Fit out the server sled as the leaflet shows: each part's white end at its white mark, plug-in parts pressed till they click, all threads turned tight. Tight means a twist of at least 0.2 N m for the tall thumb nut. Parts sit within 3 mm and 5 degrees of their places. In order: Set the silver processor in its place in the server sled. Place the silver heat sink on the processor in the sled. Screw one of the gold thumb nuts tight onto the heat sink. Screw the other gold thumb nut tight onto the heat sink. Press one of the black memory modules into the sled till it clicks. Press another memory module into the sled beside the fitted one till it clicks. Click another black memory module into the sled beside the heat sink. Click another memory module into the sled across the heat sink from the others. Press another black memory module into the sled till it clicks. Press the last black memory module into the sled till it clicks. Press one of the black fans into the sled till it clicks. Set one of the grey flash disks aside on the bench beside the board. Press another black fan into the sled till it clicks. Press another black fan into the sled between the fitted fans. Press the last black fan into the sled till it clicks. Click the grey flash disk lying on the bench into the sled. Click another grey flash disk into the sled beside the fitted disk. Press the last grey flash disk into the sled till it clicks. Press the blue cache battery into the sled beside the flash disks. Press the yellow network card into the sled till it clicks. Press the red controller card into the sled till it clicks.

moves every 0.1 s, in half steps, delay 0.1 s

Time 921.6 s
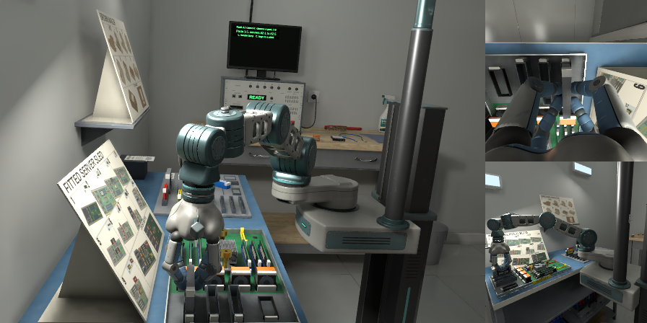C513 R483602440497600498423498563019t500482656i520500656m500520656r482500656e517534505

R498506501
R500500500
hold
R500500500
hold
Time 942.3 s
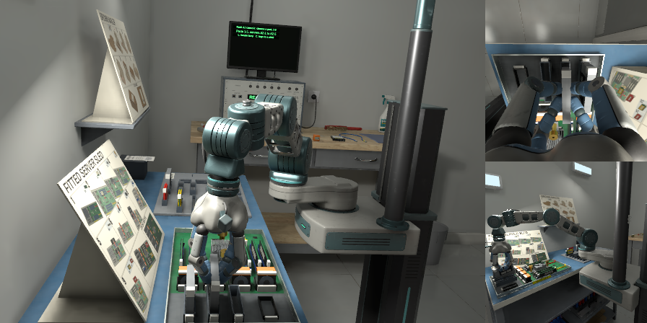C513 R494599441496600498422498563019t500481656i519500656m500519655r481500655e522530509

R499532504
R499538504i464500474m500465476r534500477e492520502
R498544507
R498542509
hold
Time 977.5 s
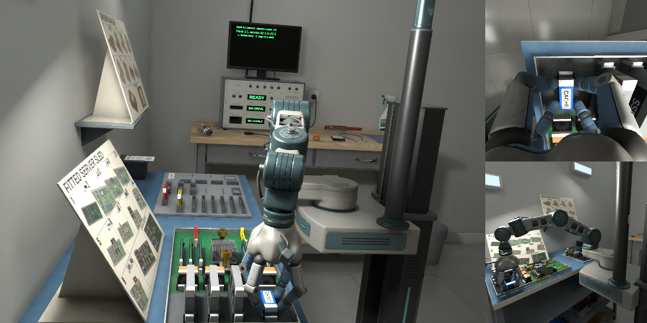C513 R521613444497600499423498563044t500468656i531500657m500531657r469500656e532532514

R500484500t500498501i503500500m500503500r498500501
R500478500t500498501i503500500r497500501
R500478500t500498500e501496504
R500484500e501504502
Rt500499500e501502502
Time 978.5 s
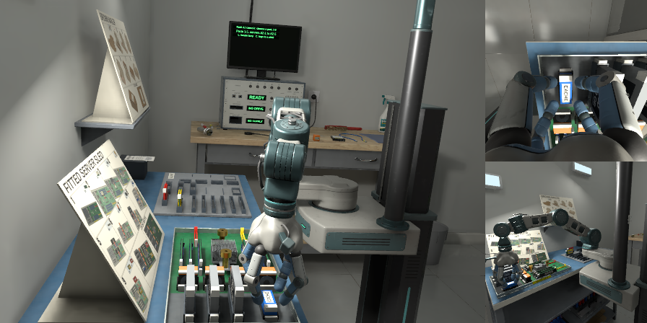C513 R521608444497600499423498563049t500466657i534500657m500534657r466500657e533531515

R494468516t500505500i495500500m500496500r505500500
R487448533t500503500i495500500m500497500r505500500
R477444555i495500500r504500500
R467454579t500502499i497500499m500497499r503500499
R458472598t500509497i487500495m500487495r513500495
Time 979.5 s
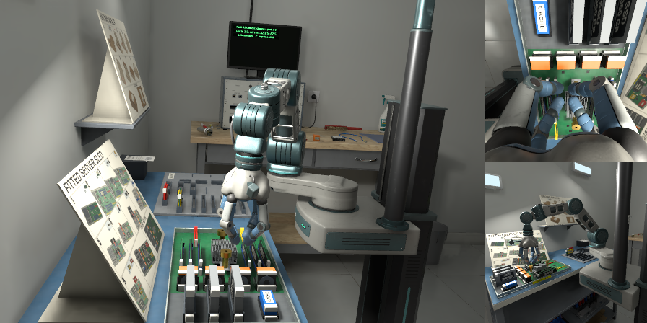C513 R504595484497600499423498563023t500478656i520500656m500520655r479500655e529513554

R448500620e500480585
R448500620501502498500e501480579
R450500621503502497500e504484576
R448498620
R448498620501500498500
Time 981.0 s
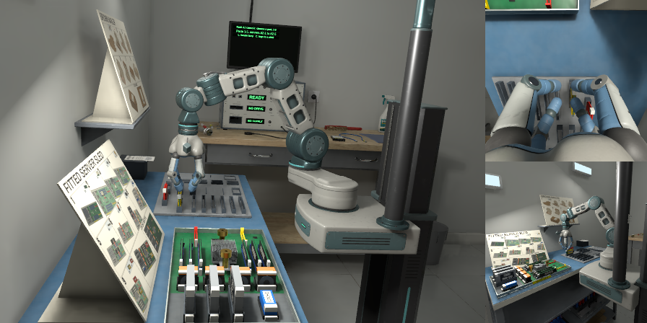C513 R462595579500600499423500564031t500475657i525500658m500525657r475500658e527508602

R481524541
R492518521
R498510507
hold
hold
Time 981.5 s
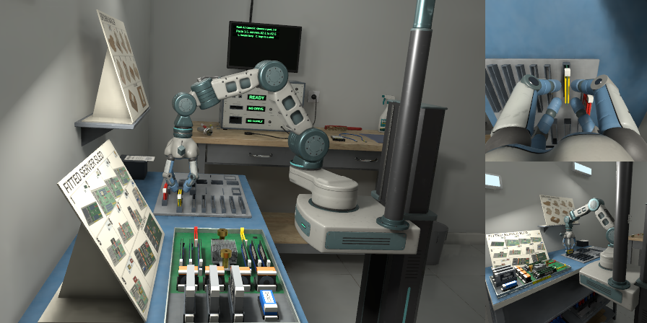C513 R459600587500600500423500564031t500475657i525500658m500525657r475500658e524509604

hold
R498506501501502498500
R498514501
R498520499
R499522498
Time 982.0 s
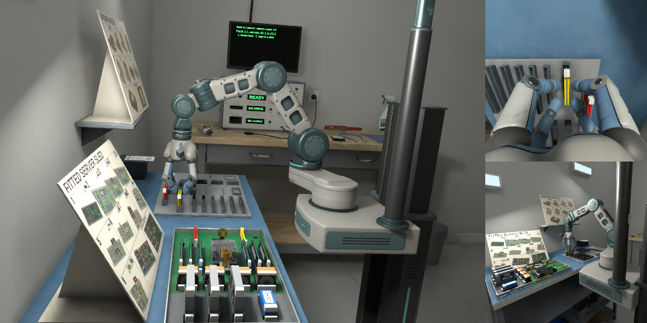C513 R458602587501600500424500564031t500475657i525500658m500525657r475500658e523510603

R501520498
R502514499
hold
hold
hold
Rt500505500i495500500m500495500r505500500
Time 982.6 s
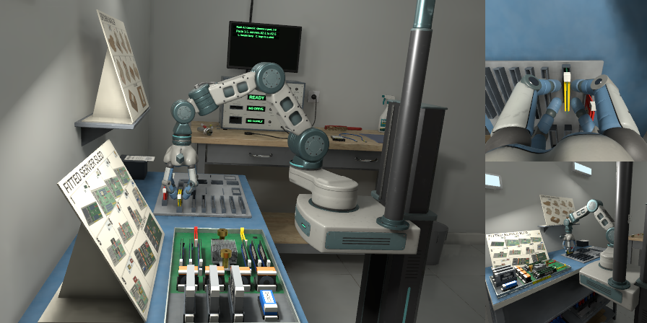C513 R459605586501600500424500564031t500475657i525500658m500525657r475500658e522511603

hold
Rt500505500i494500500m500495500r505500500
Rt500505500i494500500m500495500r505500500
Rt500505500i494500500m500495500r505500500
Rt500501500i499500500m500498500r503500500
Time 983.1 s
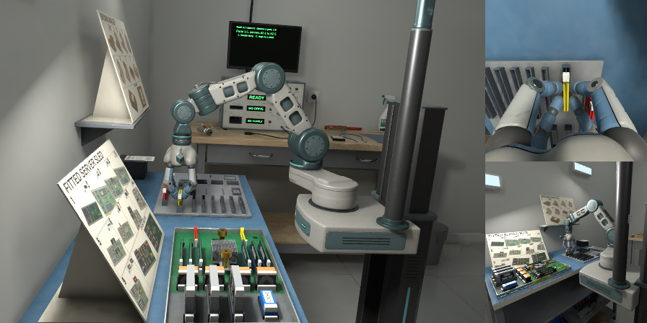C513 R459605586501600500424500564018t500482658i519500659m500519658r481500658e522511603

Rt500508496i486500493m500487493r514500493
Rt500517490i473500483m500474484r526500484
Rt500523485i464500474m500465475r535500475
Ri466500476m500467477r533500476
Rt500521487
Rr532500477
R500500500
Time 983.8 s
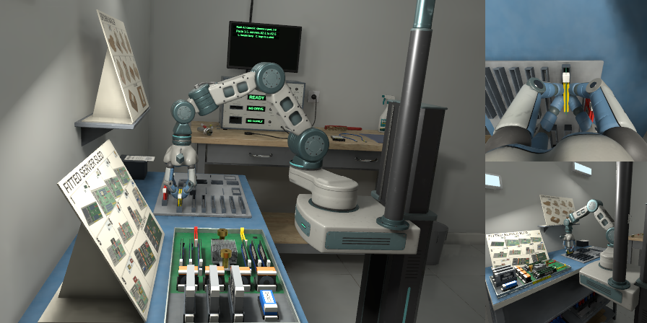C513 R459605586501600500424500564013t500484656i516500657m500516656r484500656e522511603

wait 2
R500488500
R500476500
R500462500
R501456498
R509466487
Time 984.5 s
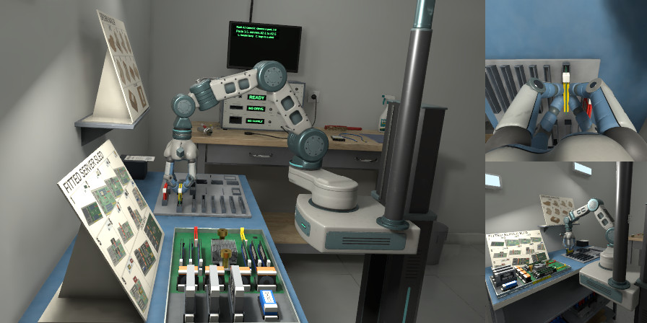C513 R459598586500600500423500564013t500484656i516500657m500516656r484500656e524509603

R522484475
R537494458
R551498441
R565498424
R574500413
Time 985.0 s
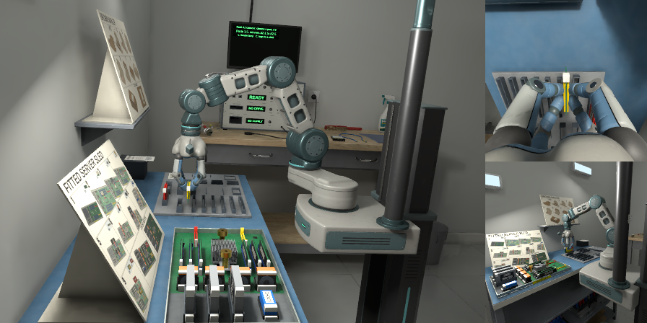C513 R468596576500600500424500565013t500484656i516500657m500516656r484500656e529506601

R581500407500498500500
R582498405e535496477
R582498405
R583500407
R579500408
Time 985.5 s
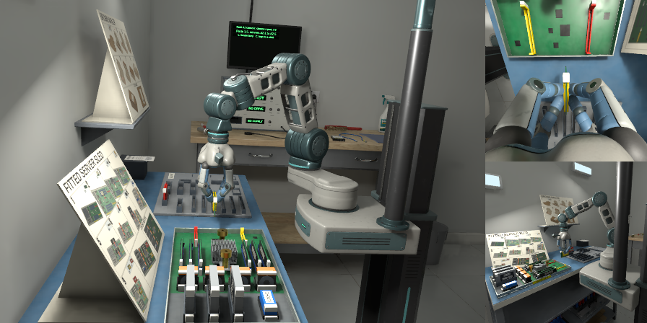C513 R492596549500600501423499564013t500484656i516500657m500516656r484500656e540503594

R574500411
R566502426499498498500
R551506441
R534512461t500520488i467500476
R520516477
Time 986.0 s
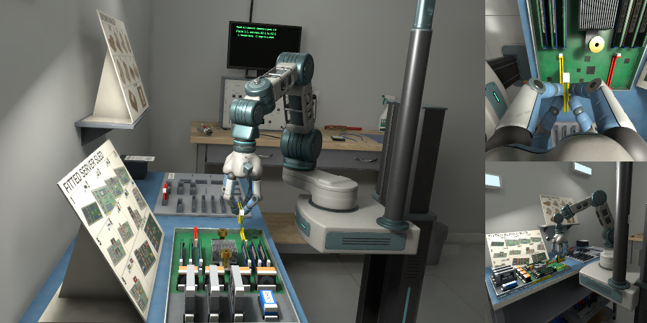C513 R508597531500600501423500563013t500484656i516500657m500516656r484500656e542503586

R510512491
hold
hold
R498498501
R498500501498500501500
R502504499499500502500
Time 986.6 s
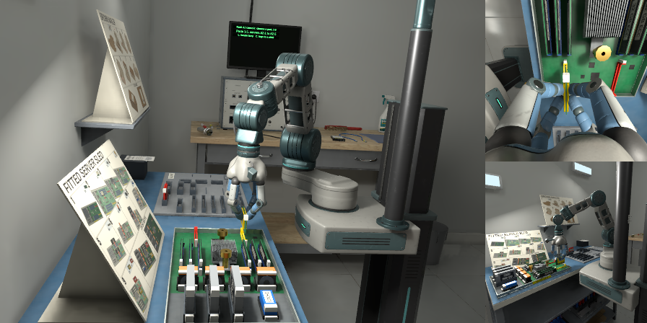C513 R509599529500600500423500563013t500484656i516500657m500516656r484500656e541503586

R505510503500500506500
R502512501
R500512500
R500514500
R500514500
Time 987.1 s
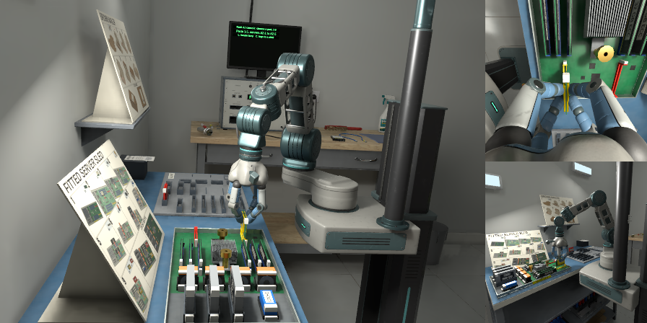C513 R509602529498600500423498563013t500484656i516500657m500516656r484500656e542503585

R501518502
R501522502
R500524500
R500526500
R500536500
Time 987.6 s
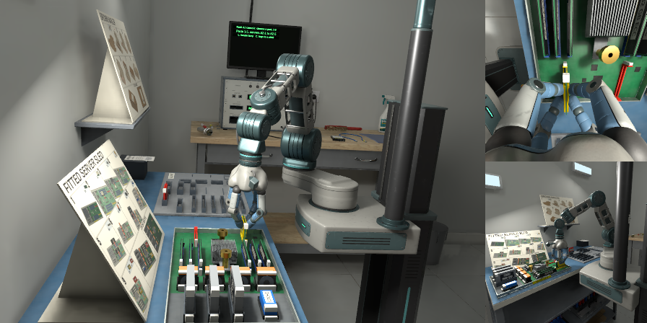C513 R510605529497600500423498563012t500485656i516500656m500516656r485500656e541504584

R500544500
R500544500
hold
R500524500
R500512500
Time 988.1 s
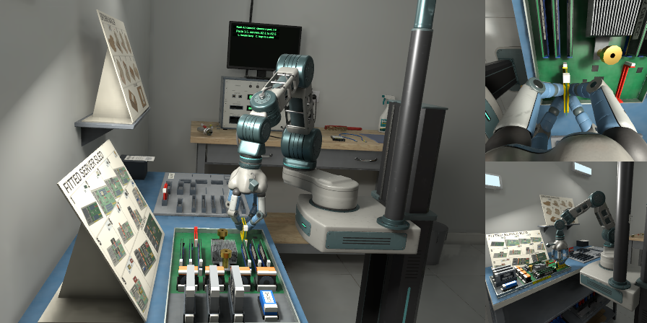C513 R510607529497600499423498563012t500485655i516500656m500516656r485500655e541504583

R498504501
R500498500
R500498500
R500498500
hold
hold
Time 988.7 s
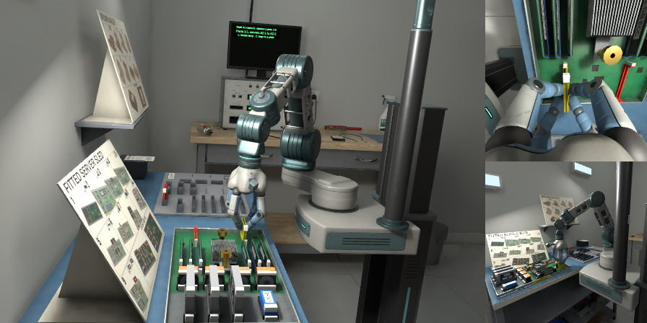C513 R509606529498600500423498563012t500484655i516500656m500516656r484500656e541504583

Rt500511494i482500490m500483490r517500490
Rt500501500i501500500m500501500r501500500
Rt500498500i502500500m500502500r498500500
Rt500496500i504500500m500504500r496500500
Rt500494500i506500500m500506500r494500500
Rt500492501i507500500m500507500r493500500
Rm500505501r494500501
Rt500497501r497500501
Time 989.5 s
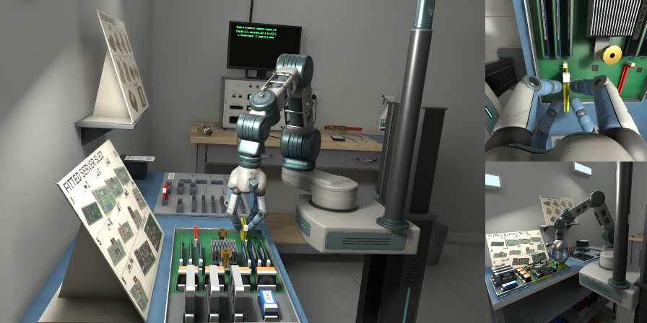C513 R509606529498600500423498563031t500475657i525500657m500525657r476500657e541504583

R500494500t500500501i501500501
R500484500
R501470502
R501458502
R493460506
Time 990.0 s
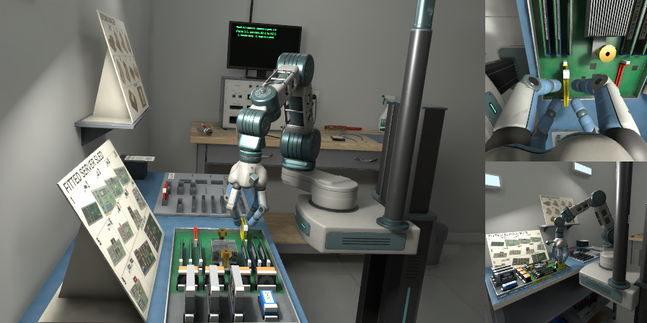C513 R510600530498600500423498563032t500475658i526500658m500526657r474500657e542502586

R482474518
R467488537500500500500
R452496556
R436500571
R421502586
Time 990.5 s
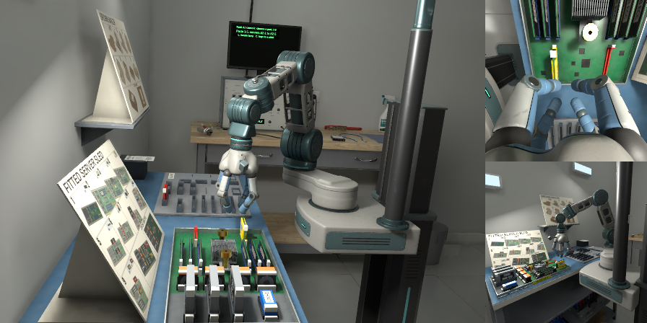C513 R499596541498600500422498563032t500475658i526500658m500526657r474500657e542501592

R413502595
R413500599499500498500e476512526
R413500599e469516524
R411500600e461518522
R410500598502502499500e456522521
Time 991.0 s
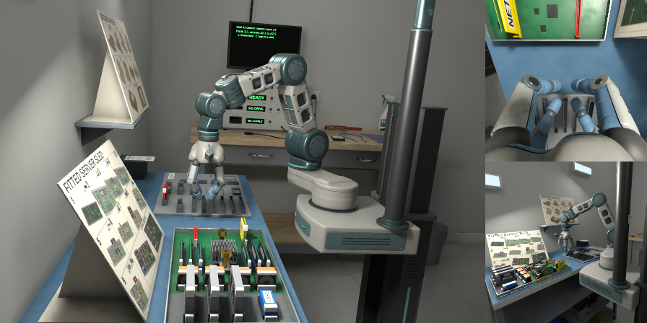C513 R475597567499600499422500563032t500475658i526500658m500526657r474500657e535504599

R412500597e450524521
R414502596
R415502594
R423502583
R435502569
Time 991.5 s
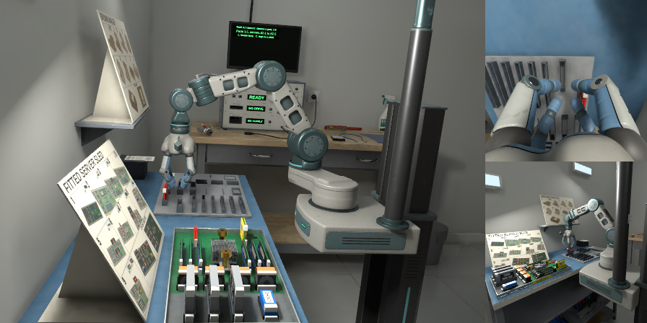C513 R452597592500600499423500564032t500475658i526500658m500526657r474500657e520511605

R452506550
R470512532
R484514517
hold
R498502501500500500500
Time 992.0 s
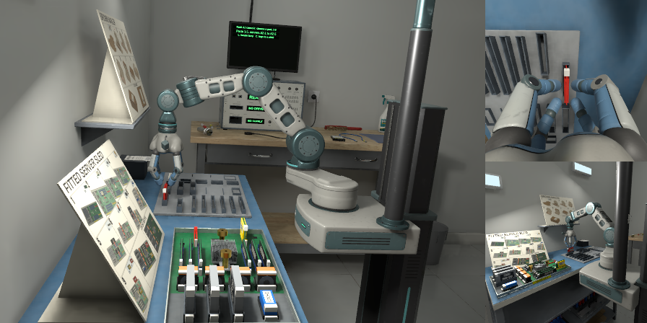C513 R444599600500600500423500564032t500475658i526500658m500526657r474500657e514515607

hold
hold
R502506499
R504514499
R502524499
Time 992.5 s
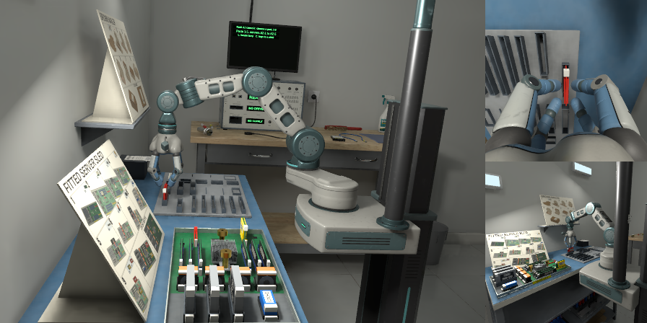C513 R445601600500600500423500564032t500475658i526500658m500526657r474500657e514515607

R500526500502502499500
R500522500
R502514499500500500500
hold
R500502500
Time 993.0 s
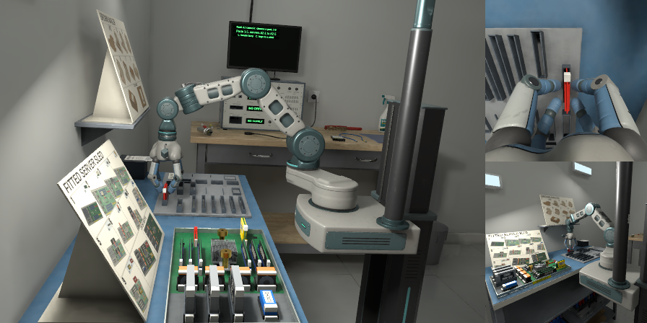C513 R445605600500600500423500564032t500475658i526500658m500526657r474500657e513516607

hold
R500500500
Rt500505500i494500500m500495500r505500500
hold
Rt500506500i494500500m500495500r505500500
Rt500506500i494500500m500495500r505500500
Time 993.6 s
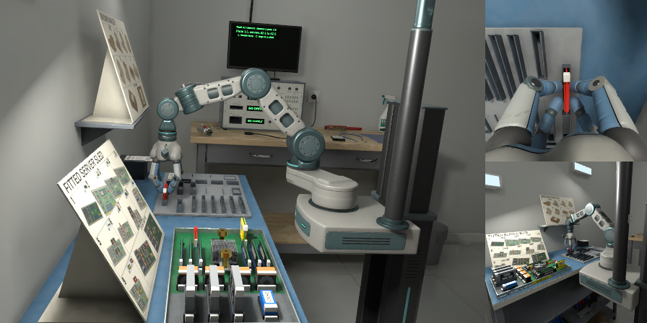C513 R445605600500600500423500564023t500480658i520500658m500521657r479500657e513516607

Rt500506500i494500500m500495500r505500500
Rt500500499i499500499m500495500r505500500
Rt500506497i492500496m500493497r506500497
Rt500515492i478500488m500480489r519500489
Rt500523487i466500478m500469479r531500479
Rt500524485i464500474m500466475r533500476
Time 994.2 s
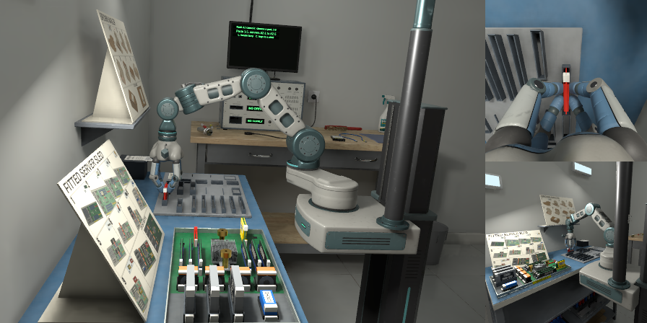C513 R445605600500600500423500564014t500484657i517500657m500517657r484500657e513516607

Ri465500475m500467476r532500477
Rm500468477
Rt500522486
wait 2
R500488500
R500476500
R500464500
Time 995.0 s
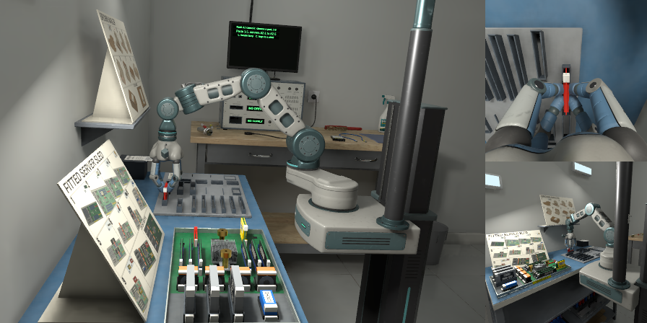C513 R445604600500600500423500564012t500485656i516500657m500516656r484500656e513515607

R503458497
R506466484
R513482467
R523494443
R534498423e519492473
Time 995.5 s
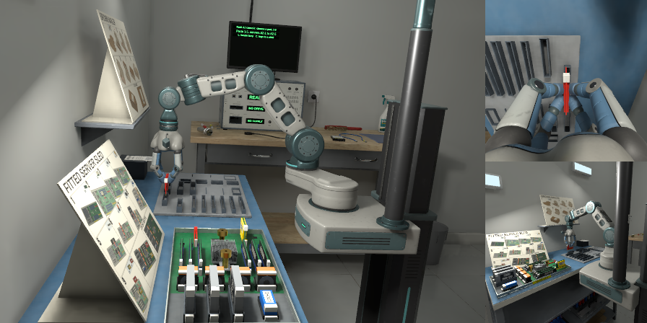C513 R447596595500600500423500564012t500485656i516500657m500516656r484500656e517512604

R542498402e523492466
R548500388
R550500381500498500500
R552500378
R552500380
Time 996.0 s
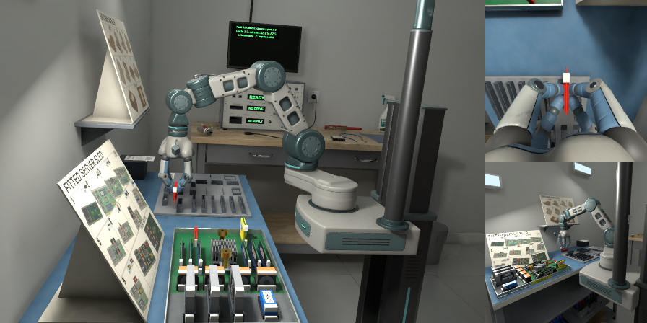C513 R459596567499600501423499564012t500485656i516500657m500516656r484500656e523509593

R552500380
R550500381
R547500386498498499500
R541502405
R532506426
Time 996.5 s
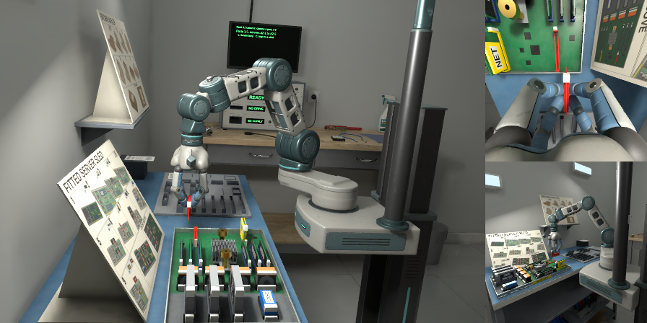C513 R473597536500600500422500563012t500485656i516500657m500516656r484500656e524508580

R522512448
R513516467500500500500e497514484
R506512486
Rt500522487i465499475m501467476r531499478
hold
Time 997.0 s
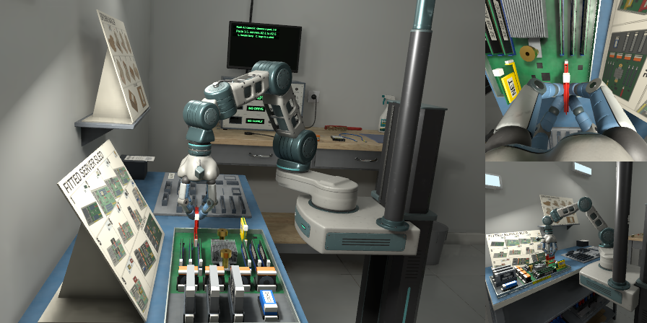C513 R477599526500600500422500563012t500485656i516500657m500516656r484500656e523510576

hold
R499504502499498502500
R499508502497498505500
R501510502
R502512499
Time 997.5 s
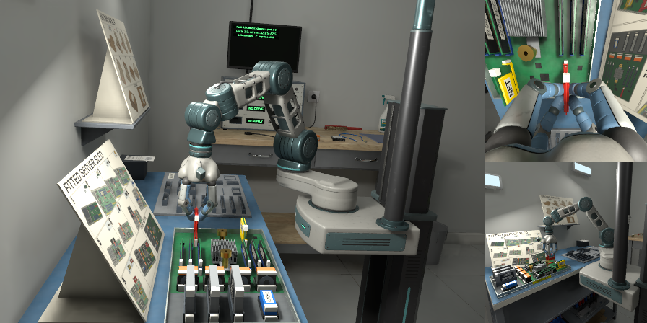C513 R477601526498600499422499562012t500485656i516500657m500516656r484500656e524510576

R500514500
R500514500i465499475m501467476r531499478
R501518502i465499475m501467476r531499478
R501524502i465499475m501467476r531499478
R500528500i465499475m501467476r531499478
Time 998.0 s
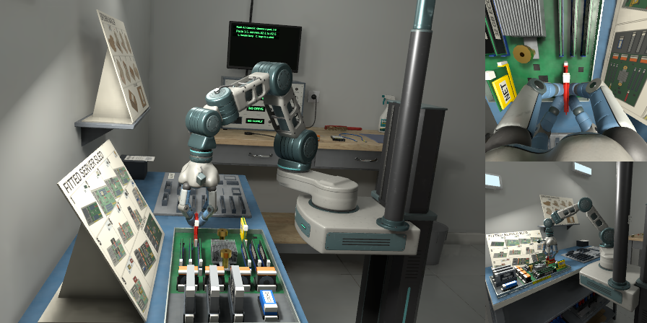C513 R477605526498600499422499562012t500485656i516500657m500516656r485500656e523511576

R501528502i465499475m501467476r531499478
R501536502i465499475m501467476r531499478
R501536502t500523486m500468477r532500478
R501538502
hold
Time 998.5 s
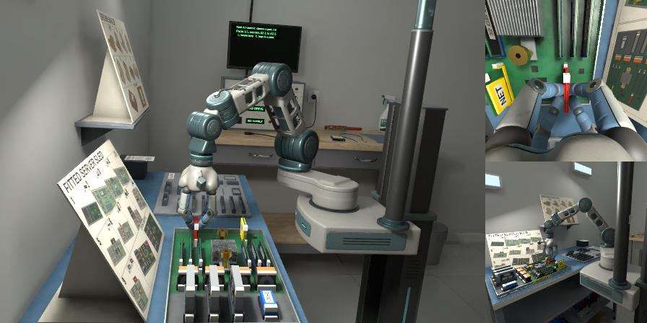C513 R477607526497600498422499563012t500485656i516500657m500516656r485500656e523511575

R501526502
R501514502
R501506502
R501500502
hold
R501500502
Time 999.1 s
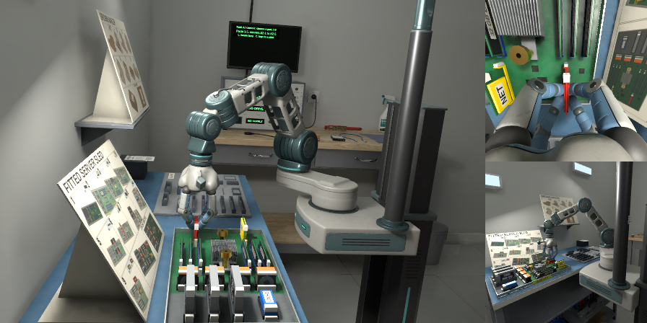C513 R477606526498600499422499562012t500485656i516500657m500516656r485500656e523511575

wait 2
Rt500512494i481500490m500483491r517500491
Rt500500499i499500500m500501500r500500499
Rt500498500i502500500m500502500r498500500
Rt500496500i504500500m500504500r496500500
Rt500494500i506500499m500505500r494500500
Rt500493500i507500499m500507500r493500500
Rt500495501r495500501
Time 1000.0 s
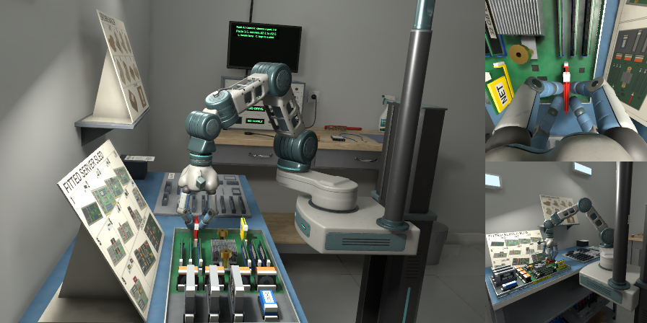C513 R477606527498600499422499563024t500479657i522500657m500522657r479500656e523511575

Rt500498501i502500501m500502501r498500501
R499494498i500500501
R499484498
R500466500
R498442501
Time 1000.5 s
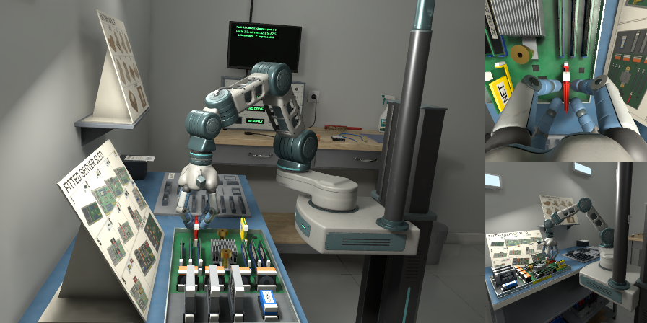C513 R477604526498600499422499562031t500475658i525500658m500525658r476500657e524510576

R495422504500506500500
R492408507500514500500
R484408515501524498500
R476418524503534495500
R469440528503542495500
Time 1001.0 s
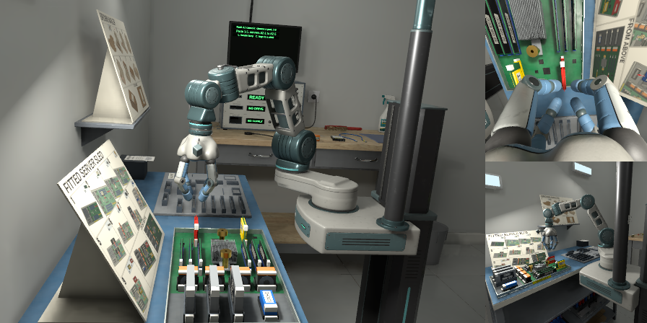C513 R475582529499600499431500572031t500475658i525500658m500525658r476500657e526505580

R469464528501542498500
R475484522501534498500e487508506
R484496515502524499500e490512501
R492500509500514500500e494506502
hold
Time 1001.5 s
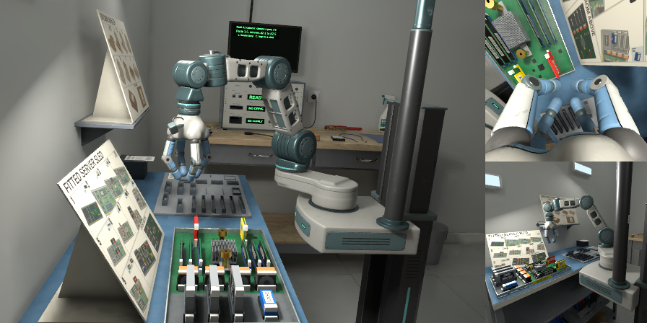C513 R468575534501600500456500590030t500475658i525500658m500525658r476500657e523507581

hold
R500500500
hold
hold
hold
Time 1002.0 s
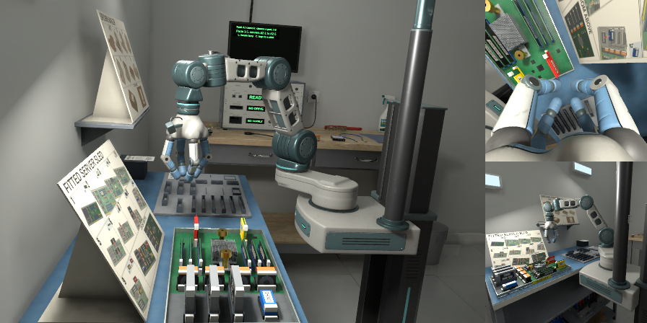C513 R468575535501600500457500590030t500475658i525500658m500525658r476500657e523507581

hold
hold
hold
hold
hold
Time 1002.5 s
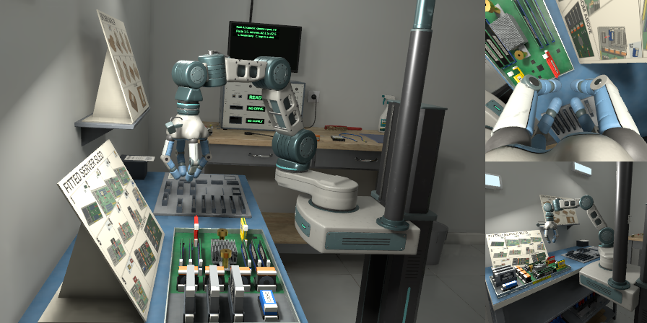C513 R468575535501600500457500590030t500475658i525500658m500525658r476500657e523507581

done
